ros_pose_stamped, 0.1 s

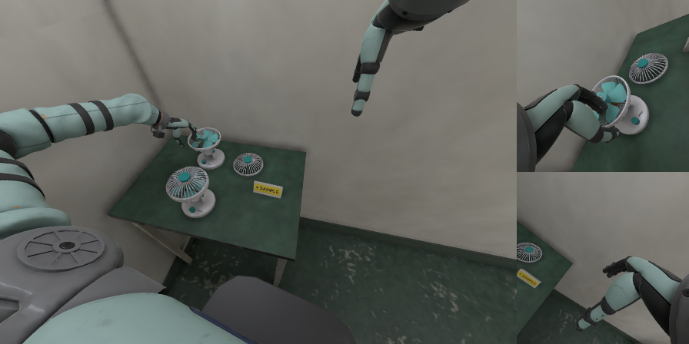R 404 -3 468, 0 0 -100, 100 0 0, 81, tips 13 -10 103, 18 89 104, 3 90 105. L 496 491 156, 1 1 -100, -95 31 0, 38, tips 13 -15 104, 17 -64 105, 3 -65 105. Base. Camera 116 32 595, 58 26 -77, 37 -93 -4
right_pose: {position: {x: 0.4037, y: -0.0027, z: 0.4675}, orientation: {x: -0.707, y: -0.707, z: 0.000, w: 0.002}}
right_gripper: {position: 0.0806}
right_thumb: {thumb_x: 0.0126, thumb_y: -0.0103, thumb_z: 0.1033}
right_index: {index_x: 0.0178, index_y: 0.0890, index_z: 0.1043}
right_middle: {middle_x: 0.0034, middle_y: 0.0896, middle_z: 0.1053}
left_pose: {position: {x: 0.4964, y: 0.4907, z: 0.1564}, orientation: {x: -0.587, y: 0.809, z: 0.001, w: 0.004}}
left_gripper: {position: 0.0375}
left_thumb: {thumb_x: 0.0130, thumb_y: -0.0145, thumb_z: 0.1045}
left_index: {index_x: 0.0174, index_y: -0.0641, index_z: 0.1054}
left_middle: {middle_x: 0.0032, middle_y: -0.0652, middle_z: 0.1054}
base: {forward: 0.0000, left: 0.0000, turn_left: 0.000}

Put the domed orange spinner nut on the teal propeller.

right_pose: {position: {x: 0.4042, y: -0.0026, z: 0.4673}, orientation: {x: -0.707, y: -0.707, z: 0.001, w: 0.002}}
left_pose: {position: {x: 0.4505, y: 0.5087, z: 0.1446}, orientation: {x: -0.552, y: 0.834, z: 0.000, w: 0.001}}
left_gripper: {position: 0.0378}
left_thumb: {thumb_x: 0.0131, thumb_y: -0.0140, thumb_z: 0.1045}
left_index: {index_x: 0.0174, index_y: -0.0650, index_z: 0.1054}
left_middle: {middle_x: 0.0032, middle_y: -0.0642, middle_z: 0.1053}
base: {forward: 0.0000, left: 0.0001, turn_left: 0.000}
